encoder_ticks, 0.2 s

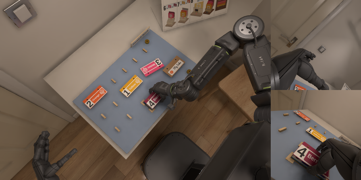R joints 98 44 -122 134 35 -64 111, 425 -95 40, -3 17 -98, 100 1 -3, 32, tips 12 8 105, 13 69 105, 5 36 58, -8 35 51, -18 34 47. L joints 10 57 17 115 102 -42 63, 506 290 340, 25 -97 1, -97 -25 1, 81, tips 13 10 103, 18 -89 104, 3 -89 105, -11 -90 102, -24 -88 86. Torso joints 696. Camera 342 179 868, 20 -26 -94, -74 -67 3
3162,2551,664,3569,2448,1318,3308,32,12,8,105,13,69,105,5,36,58,-8,35,51,-18,34,47,2165,2694,2241,3357,3213,1565,2763,81,13,10,103,18,-89,104,3,-89,105,-11,-90,102,-24,-88,86,696

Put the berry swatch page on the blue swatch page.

3162,2551,663,3570,2447,1318,3309,17,13,12,105,13,66,105,5,36,59,-8,35,51,-18,34,47,2165,2693,2241,3357,3213,1565,2762,81,13,10,103,18,-89,104,3,-89,105,-11,-90,102,-24,-88,86,696
